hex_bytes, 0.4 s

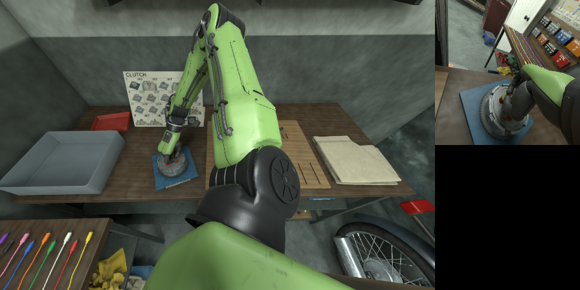R -187 540 343, 0 100 -3, -52 -3 -86, 0, tips 18 35 106, 19 56 108, 7 44 63, -11 43 56. Base. Head -66 52. Camera 634, 0 79 61, 100 0 0

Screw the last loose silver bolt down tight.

7FB7FA80874B8C0B1AFFF7FA803801801802803800800800800800800800800800800800
